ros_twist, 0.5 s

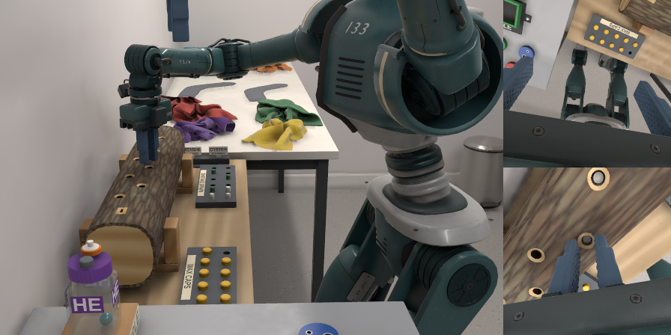R 468 -236 170, 1 1 -100, -71 -71 -1, 18. L 417 152 484, 0 0 -100, 0 -100 0, 110. Base. Camera 465 975 571, -17 -93 -34, -98 18 0

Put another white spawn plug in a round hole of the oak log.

right_twist: {linear: {x: -0.151, y: -0.116, z: -0.017}, angular: {x: 0.00, y: 0.00, z: 0.00}}
right_gripper: {position: 0.023}
left_twist: {linear: {x: 0.000, y: 0.000, z: 0.000}, angular: {x: 0.00, y: 0.00, z: 0.00}}
left_gripper: {position: 0.110}
cmd_vel: {linear: {x: 0.000, y: 0.000}, angular: {z: 0.000}}
